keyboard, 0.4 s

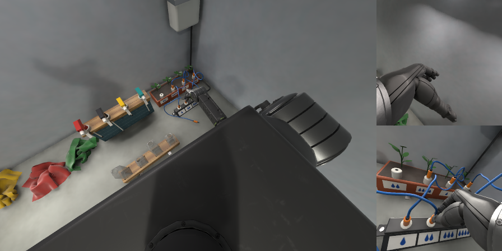R -13 697 507, -28 96 -3, -13 -1 99, 0, tips 13 32 105, 13 47 106, 5 37 56, -8 34 50, -18 34 45. L -446 73 100, 3 31 95, 100 3 -5, 81, tips 13 10 103, 18 -89 104, 3 -89 105, -11 -90 102, -24 -88 86. Base. Head -34 66. Camera 783, 0 91 41, 100 0 0

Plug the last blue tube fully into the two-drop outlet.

R> d1 f4
